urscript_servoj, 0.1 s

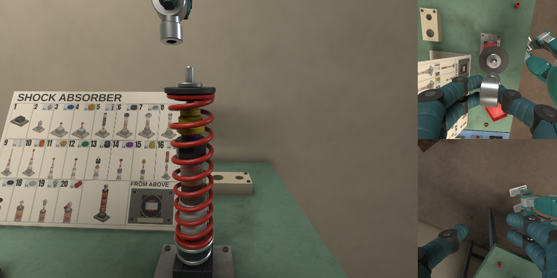R joints 108 99 -76 129 -65 92 69, 323 -300 307, -1 0 -100, -97 25 1, 46, tips 0 -32 145, 12 31 146, -12 31 147. L joints 102 91 -53 125 -57 105 -68, 309 266 374, 0 0 -100, -69 -73 0, 8, tips 0 13 144, 12 -12 146, -12 -12 146. Torso joints 472. Base. Head 46 17. Camera 172 67 290, 67 69 -29, 72 -70 0
servoj([1.8926, 1.7231, -1.3307, 2.2523, -1.1294, 1.6141, 1.2103]) # right
rq_move(162) # right
set_thumb([0.000, -0.032, 0.145]) # right
set_index([0.012, 0.031, 0.146]) # right
set_middle([-0.012, 0.031, 0.147]) # right
servoj([1.7818, 1.5855, -0.9210, 2.1880, -0.9886, 1.8353, -1.1914]) # left
rq_move(238) # left
set_thumb([0.000, 0.013, 0.144]) # left
set_index([0.012, -0.012, 0.146]) # left
set_middle([-0.012, -0.012, 0.146]) # left
set_torso([0.472])
set_base([0.000, 0.000, 0.0000])
set_head([0.8017, 0.2932])

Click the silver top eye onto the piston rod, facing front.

rq_move(161) # right
set_thumb([0.000, -0.033, 0.145]) # right
set_middle([-0.012, 0.032, 0.147]) # right
servoj([1.7596, 1.5950, -0.9210, 2.2227, -0.9886, 1.8125, -1.1955]) # left
rq_move(255) # left
set_thumb([0.000, -0.006, 0.135]) # left
set_index([0.012, 0.006, 0.138]) # left
set_middle([-0.012, 0.004, 0.139]) # left
set_base([0.000, 0.000, -0.0001])
set_head([0.8001, 0.2937])
